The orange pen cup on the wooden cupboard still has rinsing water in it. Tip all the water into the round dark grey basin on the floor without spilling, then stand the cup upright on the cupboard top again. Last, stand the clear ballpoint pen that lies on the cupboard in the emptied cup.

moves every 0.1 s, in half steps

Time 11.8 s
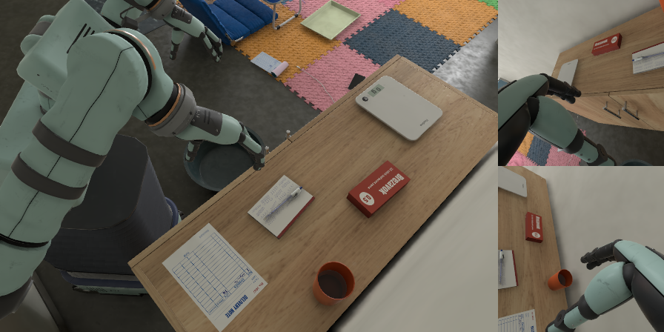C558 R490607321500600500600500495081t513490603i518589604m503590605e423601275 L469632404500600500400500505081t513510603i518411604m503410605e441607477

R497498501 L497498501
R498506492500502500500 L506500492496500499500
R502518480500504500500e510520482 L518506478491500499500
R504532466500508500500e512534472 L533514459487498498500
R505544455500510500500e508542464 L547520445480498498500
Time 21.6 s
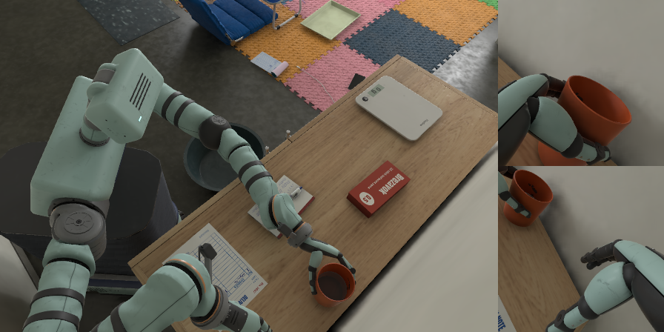C558 R498673273500600500591500458081t513490603i518589604m503590605e416658248 L544692293509525404400500491065t513500604i517422605m503422605e475688394

L492496504
L491496506
hold
hold
hold
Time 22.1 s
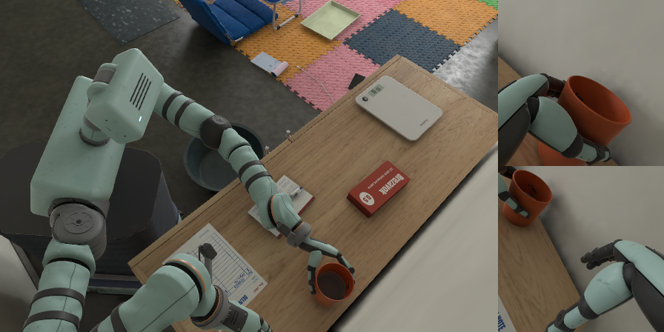C558 R498673273500600500591500458081t513490603i518589604m503590605e416658248 L544692293509525404400500491065t512500604i517422605m503422605e476688395

L494486508497500501500e504492505
L492474512
L490464518497502501500
L487460525
L485458536
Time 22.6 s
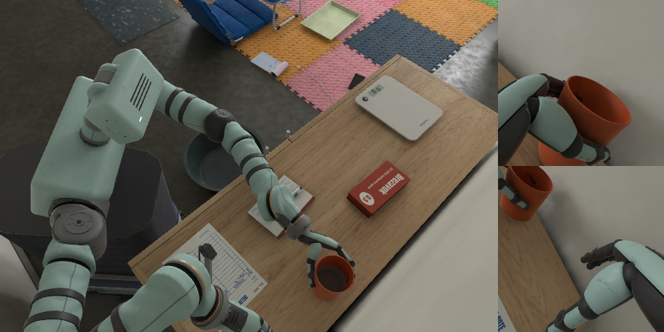C558 R498673272500600500591500458081t513490603i518589604m503590605e416658248 L543686297508523403400500492065t512500604i517422605m503422605e479687401

L482458544500502500500
L480456554
L476456563500504500500e524494570
L472460576e522494581
L471464584e518498587
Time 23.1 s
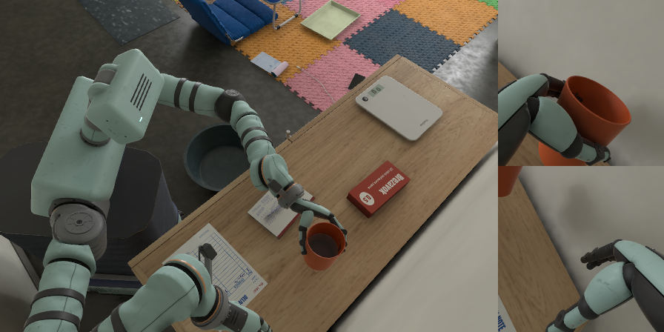C558 R498673273500600500591500458081t513490603i518589604m503590605e416658248 L537676312507523403400499493065t512500604i517422605m503422605e486686419

L469466595e510500594
L469472602500504500500e504502600
L469476605e497500603
L468484607e490500602
L470492608500500500500t503476499e482502604
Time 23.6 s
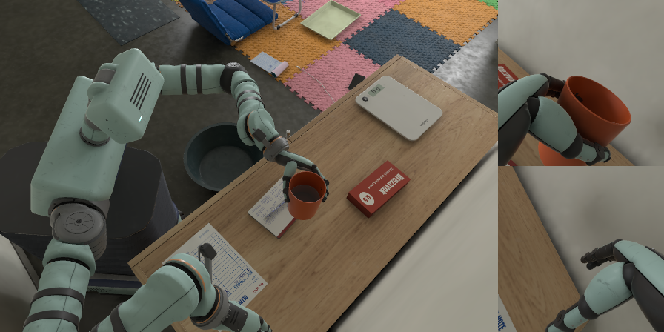C558 R498673273500600500591500458081t513490603i518589604m503590605e416658247 L530670339506523403400500494065t512500604i517422605m503422605e486687447

L471498609e472502604
L473504610500500500500e463504603
L474510608500498500500e454504602
L477518608500496500500e446504599
L478524606
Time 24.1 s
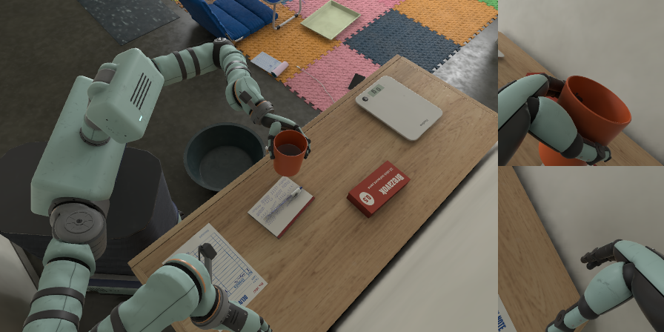C558 R498673273500600500591500458081t513490603i518589604m503590605e416658247 L523672366508523403400500492065t513500604i517422605m503422605e475687476

L479530605500496500500
L482534604500494500500
L483542602500494500500
L482548600500494500500
L483554595500492500500
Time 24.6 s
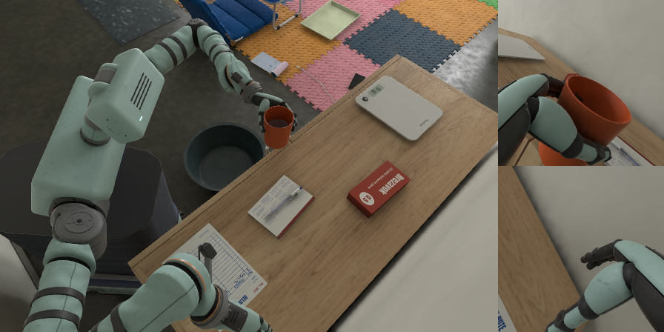C558 R498673273500600500591500458081t513490603i518589604m503590605e416658248 L518684397513523404401500486065t513500604i517422605m503422605e453687499

L485558592500490500500e418488545
L485564589500490500500e422496536
L483568585500492500500e426514529
L483572585500490500500e432532521
L484576584500490500500e431546518
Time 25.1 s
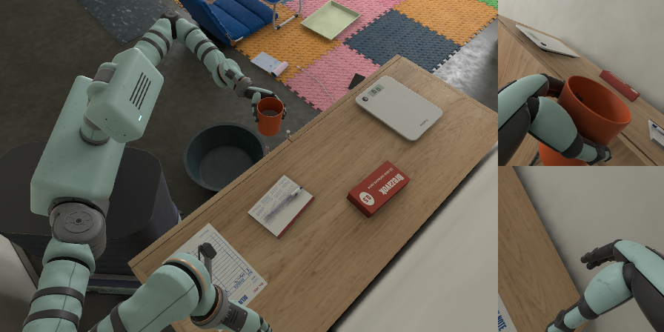C558 R498673273500600500591500458081t513490603i518589604m503590605e416658248 L515702420522523405403500478065t513500604i517422605m503422605e431688509

L482576580500490500500
R497496501 L478578577500488500500
L475578575500488500500
L470580572500488500500
L467580569500488500500
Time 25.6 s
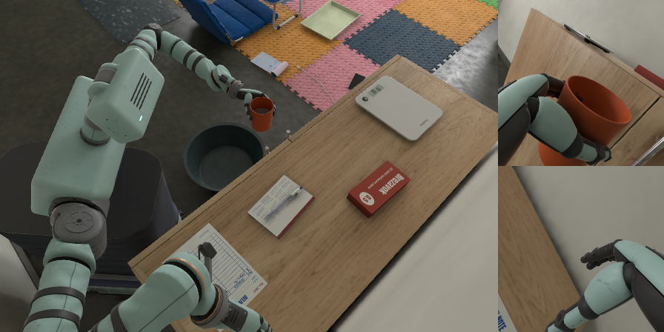C558 R498673273500600500591500458081t513490603i518589604m503590605e416658248 L509724441531523408405500468065t513500604i517422605m503422605e411703510

L463580567500490500500
L457576565500492500500
L451572564502492501500
L444564561501494503500
L441556557500496500500
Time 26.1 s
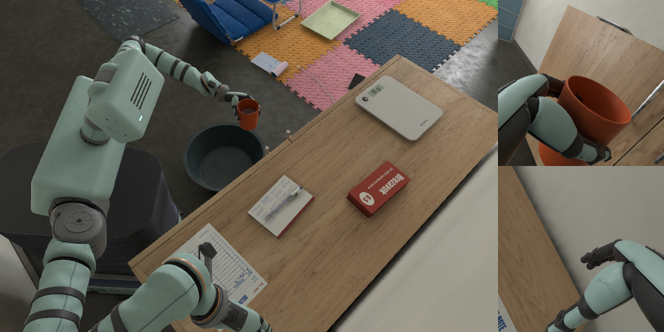C558 R498673273500600500591500458081t513490603i518589604m503590605e416658248 L497745459538523411408499461065t513500604i517422605m503422605e392712507

L444544549500496500500
L450534541
L460522530t501476499i501516500m500508499
L470514523
L482506512
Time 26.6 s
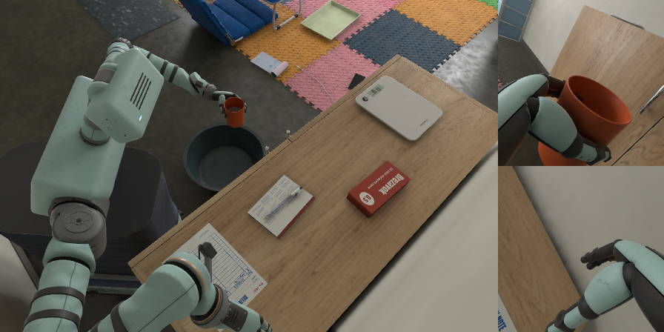C558 R498673273500600500591500458081t513490603i518589604m503590605e417658248 L485755469540523411409499459065t512500604i518422605m503422605e382712504

hold
hold
hold
hold
hold
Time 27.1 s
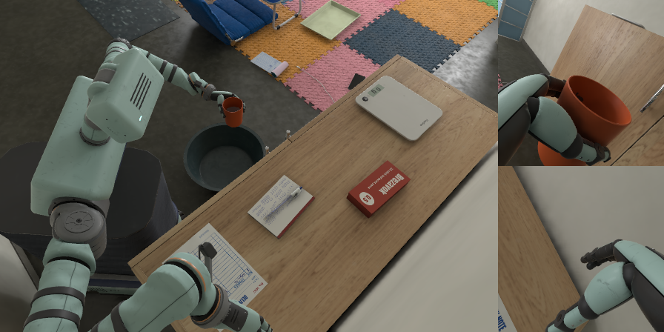C558 R498673273500600500591500458081t513490603i518589604m503590605e417658248 L484755470540523411409499459065t512500604i518422605m503422605e381712504

L501496498
L503496495
hold
hold
hold
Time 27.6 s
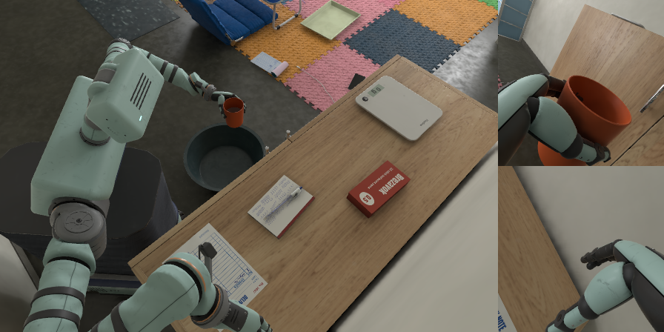C558 R498673273500600500591500458081t513490603i518589604m503590605e417658248 L485755469540523411409499459065t512500604i518422605m503422605e382712504

L490506515503496499500
L480518530504494501500e484512489
L471530543503494499500e480514486
L464540553501492498500t503476500i499515501
L456550560500490500500
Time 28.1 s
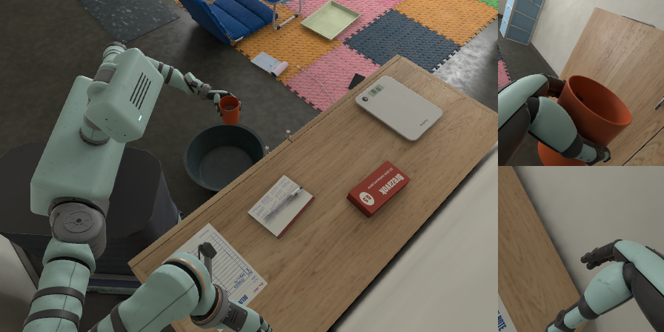C558 R498673273500600500591500458081t513490603i518589604m503590605e416658248 L480762478544525414411501454065t512500604i518422605m503422605e377715501

L452556566502488501500
L451562568502488501500
L451564568503488502500
L453566565505486503500
L454568563506486502500
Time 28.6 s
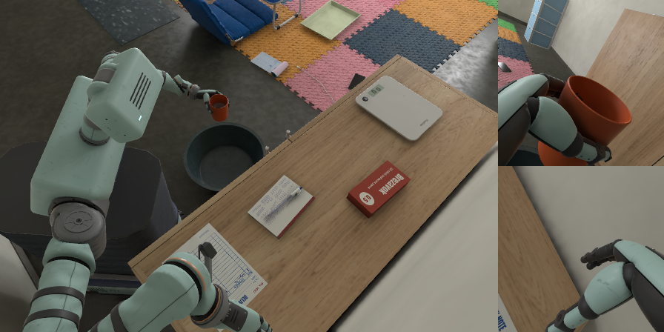C558 R498673273500600500591500458081t513490603i518589604m503590605e417658248 L467780497554527420417500444066t513500605i517421605m503422605e375721496

L455572559509486504500
L457574555512484508500
L459574552516482511500
L463574547520482514500
L469574534523486516500
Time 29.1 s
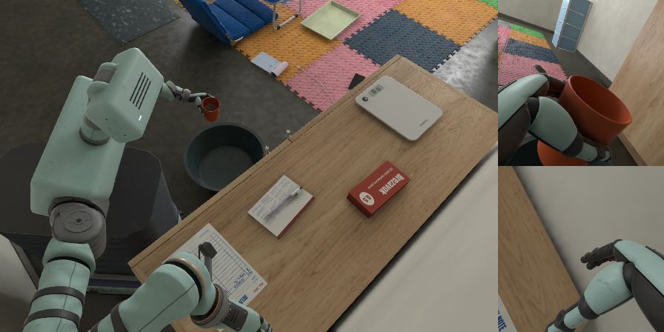C558 R498673273500600500591500458081t513490603i518589604m503590605e417658248 L456802513562540433426502433066t513500605i517421605m503422605e380732491

L479572524526490518500
L488568514529494522500
L495562507529498522500
L498552503529498522500
L499540502529498522500
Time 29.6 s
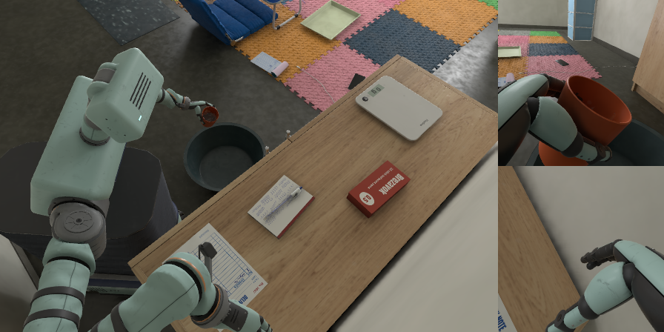C558 R498673273500600500591500458081t513490603i518589604m503590605e417658248 L452821517555567450429506430066t513500605i517421605m503422605e385738487

L500528500527500521500
L500518500524500519500t501475499
L501510498522500518500
L499504497520500516500
L499500497521500515500
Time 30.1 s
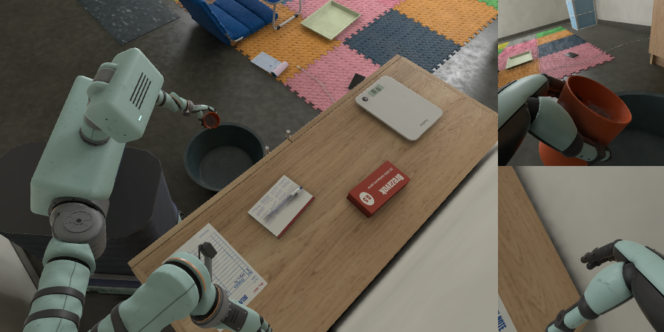C558 R498673273500600500591500458081t513490603i518589604m503590605e417658248 L452828517541585467427509432066t513500605i517421605m503422605e382738485

L502494497521500515500
L502490497520500516500
L503486495520500516500
L502484494521500515500
L502484494521500515500
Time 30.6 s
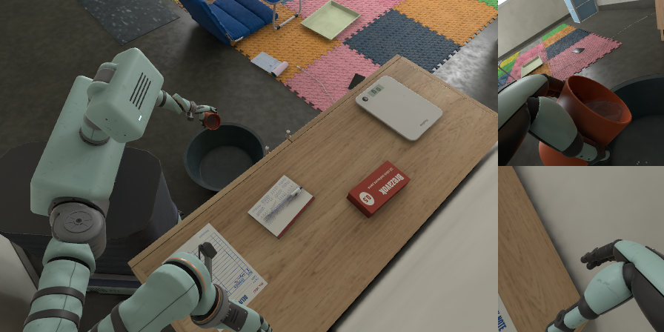C558 R498673273500600500591500458081t513490603i518589604m503590605e417658248 L452827516528595485426512434066t513500605i517421605m503422605e377736485

L503486495520500516500
L505486493519500515500e503488514
L505484493519500515500
L503484495520500516500
L503488492520500516500
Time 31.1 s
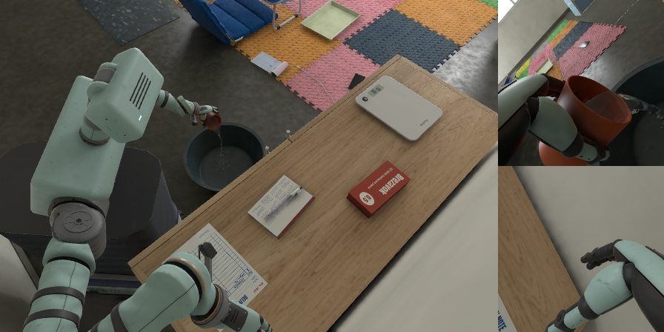C558 R498673273500600500591500458081t513490603i518589604m503590605e417658248 L453824516513599504424512436066t513500605i517421605m503422605e376733488

L506488492521500515500
L506488492522500518500
L506486492522500518500
L508486491524500519500
L508488488525500520500
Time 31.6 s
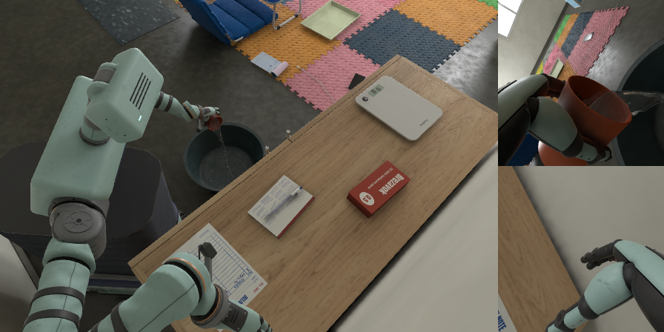C558 R498673273500600500591500458081t513490603i518589604m503590605e417658248 L454821514497597525422513439066t513500605i517421605m503422605e378735487

L509490487527500521500
L510490485529500522500
L509492487529500522500
L510492490525500520500
L507494490520500516500e527522482
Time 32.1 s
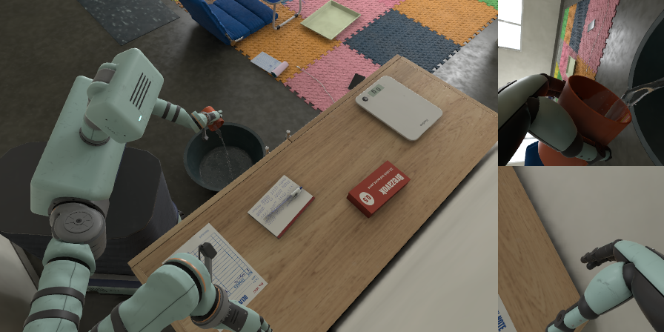C558 R498673273500600500591500458081t513490603i518589604m503590605e417658248 L456819512480586546420513442065t513499605i517421605m503422605e384743481

L506496492515500510500e522516489
L503496495508498506500
hold
hold
hold
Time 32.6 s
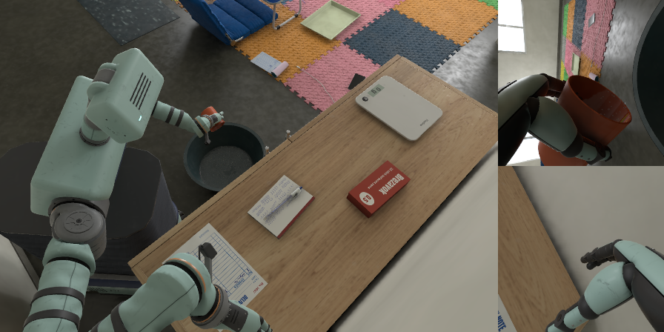C558 R498673273500600500591500458081t513490603i518589604m503590605e416658248 L457818510473580554419512442065t513499605i517421605m503422605e386745479

hold
hold
L499498502
hold
hold
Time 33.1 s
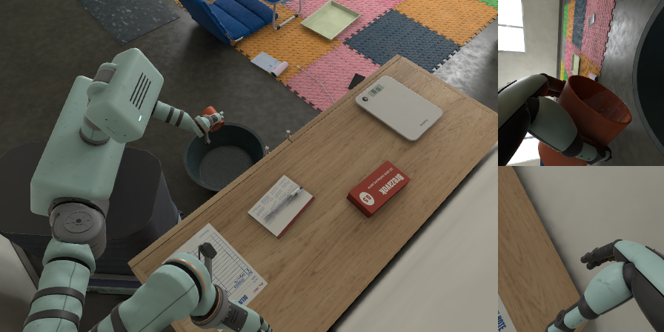C558 R498673273500600500591500458081t513490603i518589604m503590605e416658248 L457818511474580554419512442065t513499605i517421605m503422605e386745479

L500498500
hold
hold
hold
L498484503492502494500
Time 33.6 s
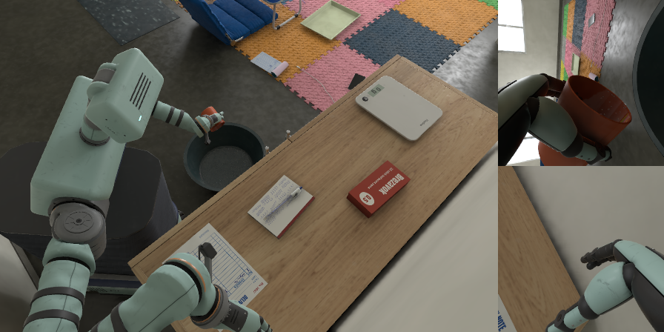C558 R498673273500600500591500458081t513490603i518589604m503590605e417658248 L457819511474580554419512442065t513499605i517421605m503422605e387745479

L498468506483502486500
L496450509475502480500
L495436511468504476500
L497430508465504473500e457430548
L502428504463504472500e464426546
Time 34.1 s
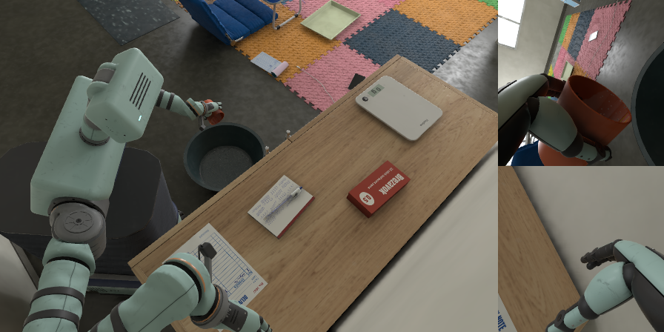C558 R498673273500600500591500458081t513490603i518589604m503590605e416658248 L457805512491594532420513441065t513499605i517421605m503422605e376732489

L508426498463504472500e470428540
L512426494463504472500e476432535
L518428488463502472500e483436532
L521428483463502472500
L526426479462504474500
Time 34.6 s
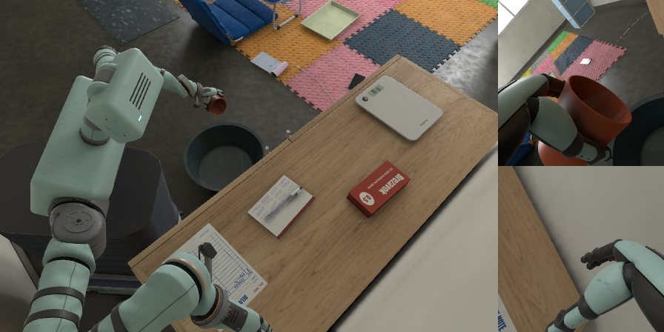C558 R498673273500600500591500458081t513490603i518589604m503590605e417658248 L462786508517598498421512439065t513499605i517421605m503422605e369713498

L531426476462504474500
L537426467462504474500
L542426463462504474500
L546426459462502474500
L549426456464502475500
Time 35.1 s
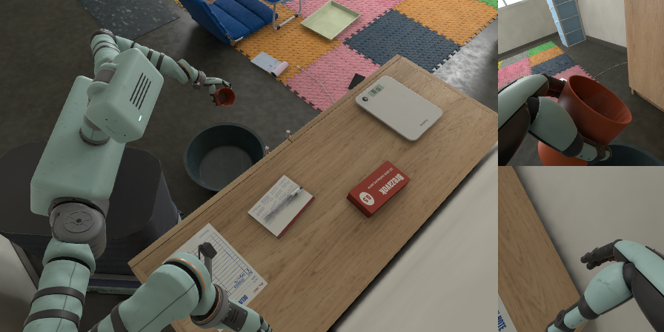C558 R498673273500600500591500458081t513490603i518589604m503590605e417658248 L474766498539584463422509438065t513499605i517421605m503422605e371701503

L554424450464504475500
L557424445464504475500
L560426442464504478500
L564424439464504478500
L565424438467502477500
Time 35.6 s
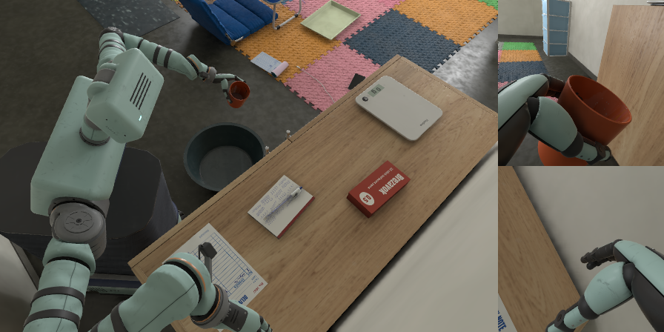C558 R498673273500600500591500458081t513490603i518589604m503590605e417658248 L491745481553557437421504438065t513499605i517421605m503422605e379703506

L567426434467502477500
L567428434468502480500e561562493
L563432437471502482500e566562489
L550444449477502487500e559556485
L535462463485502490500
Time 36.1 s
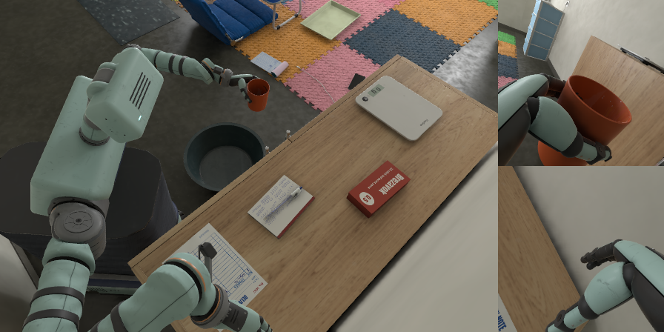C558 R498673273500600500591500458081t513490603i518589604m503590605e416658248 L509726464559528424421500439065t513499605i517421605m503422605e393719503

L516478480492502494500
hold
L497496501
hold
L502498497
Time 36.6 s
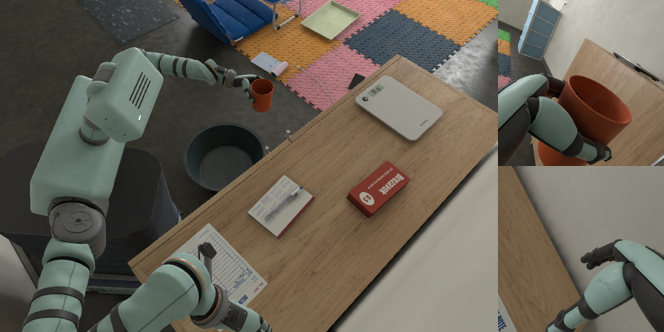C558 R498673273500600500591500458081t513490603i518589604m503590605e416658248 L511724461558524422420500440065t513499605i517421605m503422605e396722502

L514500476501498498500
L528500452
L545492424
L558476409
L558440416500502500500
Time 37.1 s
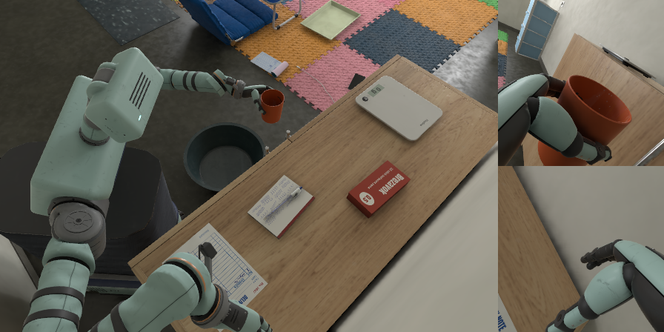C558 R498673273500600500591500458081t513490603i518589604m503590605e416658248 L521722446559524423421501439065t513499605i517421605m503422605e411737492

L548404434500504500500
L538384448500510500500e610450513
L531376456498516499500e603424523
L531382448498522499500
L535396432501526498500
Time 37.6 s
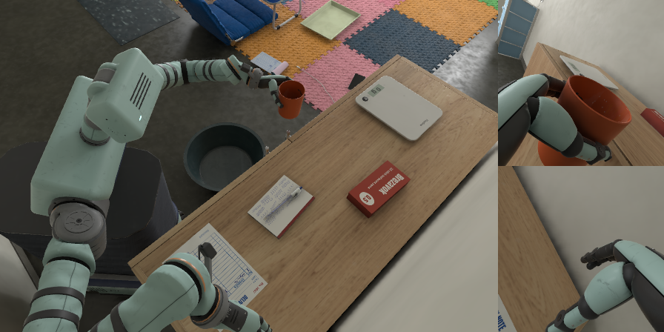C558 R498673273500600500591500458081t513490603i518589604m503590605e416658248 L532693430550523416414500449065t513499605i517421605m503422605e441724493

L540418414501528498500
L543440399498532499500
L543468391498532499500
L543490391498528499500
L538510400498524499500
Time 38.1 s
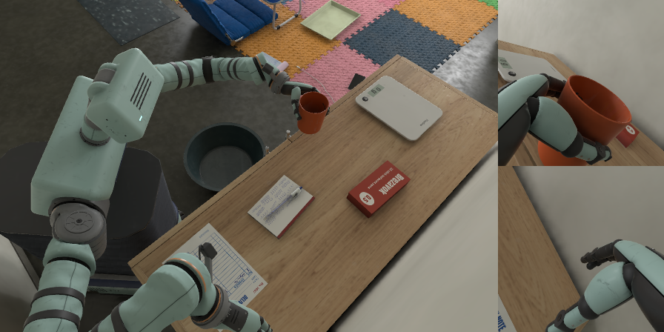C558 R498673273500600500591500458081t513490603i518589604m503590605e416658248 L543681402525523406403501474065t513499605i517421605m503422605e465713480

L532524415498520499500
L523532435500514500500
L517534454500510500500
L510534471498506499500
L504530483498504499500
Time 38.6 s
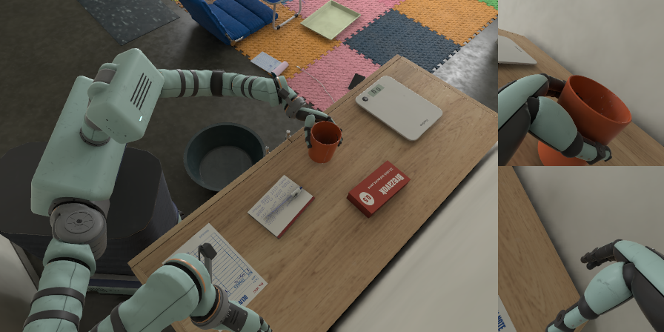C558 R498673273500600500591500458081t513490603i518589604m503590605e416658248 L549689385513522403401501487065t513499605i517421605m503422605e471715467

L503524492
L499516497t502475499
hold
hold
hold
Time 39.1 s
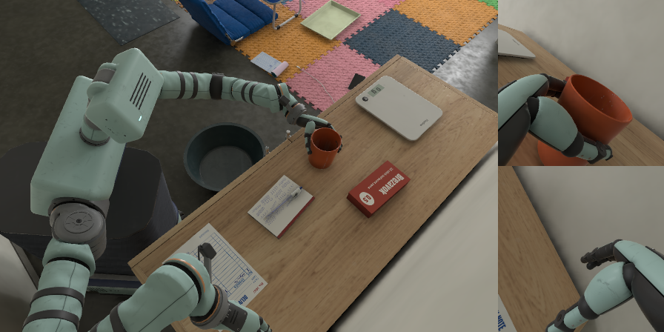C558 R497673273500600500591500458081t513490603i518589604m503590605e416658247 L550693384512522403401502488065t515499605i518421605m503421605e471717466

L499498502
hold
hold
hold
Lt500479500i499514501m500507500
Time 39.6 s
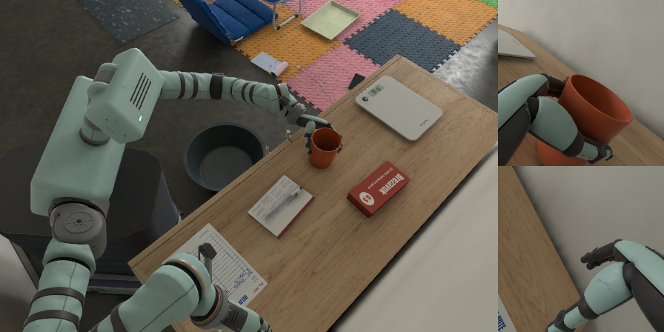C558 R498673273500600500591500458081t513490603i518589604m503590605e416658248 L550693384512522403401502488065t515499605i518421605m503422605e471717466

Lt500491501i499506501m500503500
Lt500501500i500499500m500499500
Lt500501500
Lt500501500i500498500m500498500
Lt500501500i500498500m500498500
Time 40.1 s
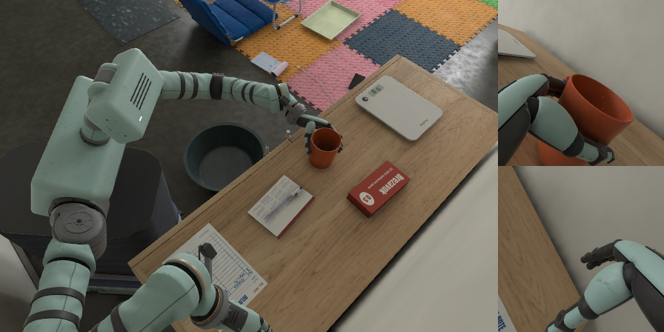C558 R498673273500600500591500458081t513490603i518589604m503590605e416658248 L550693384512522403401501488070t515502604i518419605m504420605e471717466

Lt500504500i500496500m500495500
Lt499509498i500494499m500491500
Lt498508499i500494499
Lt498504499
Lt499501500
